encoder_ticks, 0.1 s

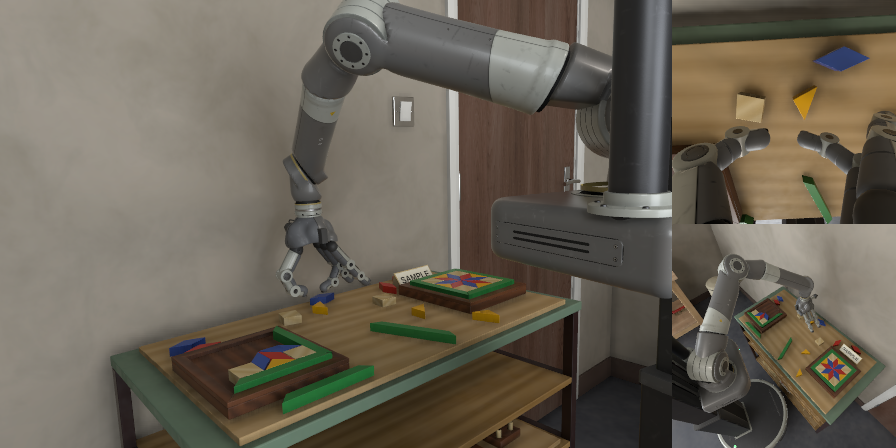R joints -57 64 -48 86 36 64 56, 618 263 873, 0 -2 -100, 15 -99 1, 33, tips 0 -29 158, 30 117 164, 0 27 161, -30 122 159. Torso joints 829. Base. Camera -400 635 1182, 91 -39 -14, -40 -92 -5
1404,2781,1502,3031,2462,2780,2685,33,0,-29,158,30,117,164,0,27,161,-30,122,159,829,0,0,2048

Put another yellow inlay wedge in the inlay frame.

1430,2809,1473,2994,2483,2817,2761,33,0,-29,158,30,121,159,0,27,160,-30,125,156,829,0,0,2048
